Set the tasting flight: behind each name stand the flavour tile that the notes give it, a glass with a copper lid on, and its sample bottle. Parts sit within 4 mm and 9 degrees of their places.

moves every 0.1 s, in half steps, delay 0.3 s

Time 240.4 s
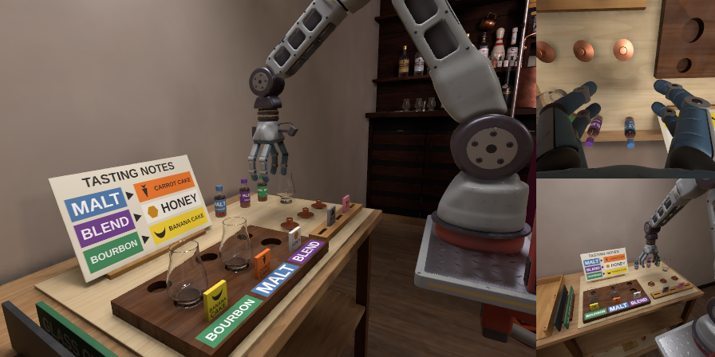C512 R502544467500600499445500416080t518452647i518548647m482548646r482452647e568426427

R529502614
R529502614
R531502612
R527502604
R525502589
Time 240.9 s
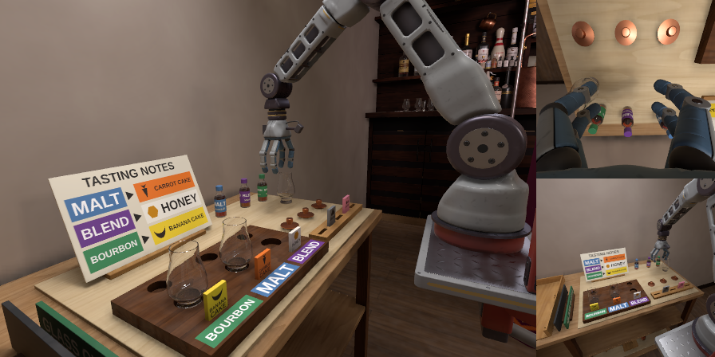C512 R509544496500600499445499416080t518452647i518548647m482548646r482452647e568431441

R517500564503500500500
R510500540
R504500517
hold
R500500500
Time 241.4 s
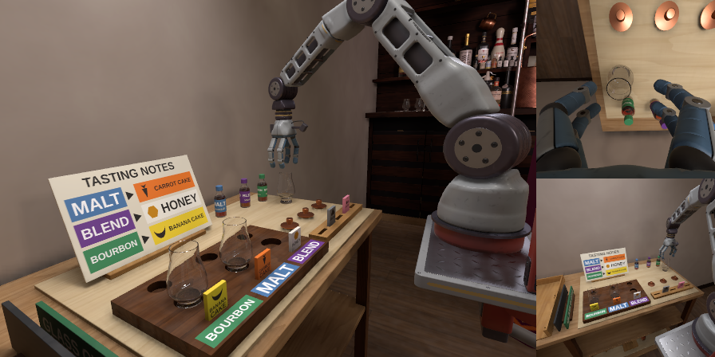C512 R515545518500600500445500416080t518452647i518548647m482548646r482452647e568437454

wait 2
R502510501t500504500i500497500m500496500r500504500
R502524504t500506500i500495500m500495500r500505500
R502548504m500495500r500505500
R500566506t500501500m500496500r500504500
R500580503t500507499i500488499m500488499r500512499
